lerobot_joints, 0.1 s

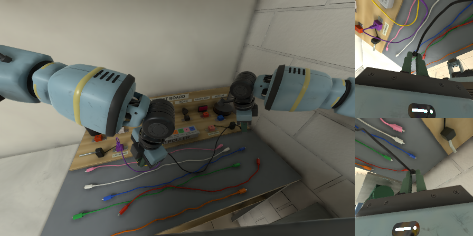R joints 120 45 -109 98 90 -99 -14, 484 -324 158, -5 -35 -94, 90 -41 11, 12. L joints 132 13 -115 116 107 -87 41, 356 100 156, 6 39 -92, -77 -57 -29, 12. Torso joints 490. Base. Head -4 40. Camera 135 -6 523, 76 -5 -64, -7 -100 0
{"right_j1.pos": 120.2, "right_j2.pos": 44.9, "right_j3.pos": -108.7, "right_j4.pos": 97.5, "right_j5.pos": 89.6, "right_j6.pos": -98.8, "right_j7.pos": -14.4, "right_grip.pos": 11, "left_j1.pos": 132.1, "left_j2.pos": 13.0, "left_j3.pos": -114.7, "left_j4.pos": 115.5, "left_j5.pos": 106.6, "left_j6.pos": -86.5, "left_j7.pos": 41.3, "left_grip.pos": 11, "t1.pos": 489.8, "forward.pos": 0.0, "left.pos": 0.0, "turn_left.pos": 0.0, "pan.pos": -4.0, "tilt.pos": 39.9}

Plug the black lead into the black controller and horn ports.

{"right_j1.pos": 118.6, "right_j2.pos": 40.9, "right_j3.pos": -104.5, "right_j4.pos": 89.3, "right_j5.pos": 91.9, "right_j6.pos": -95.2, "right_j7.pos": -14.9, "right_grip.pos": 0, "left_j1.pos": 132.6, "left_j2.pos": 15.5, "left_j3.pos": -113.9, "left_j4.pos": 112.8, "left_j5.pos": 103.7, "left_j6.pos": -84.1, "left_j7.pos": 43.6, "left_grip.pos": 0, "t1.pos": 489.8, "forward.pos": -0.1, "left.pos": 0.0, "turn_left.pos": 0.0, "pan.pos": -4.1, "tilt.pos": 39.8}
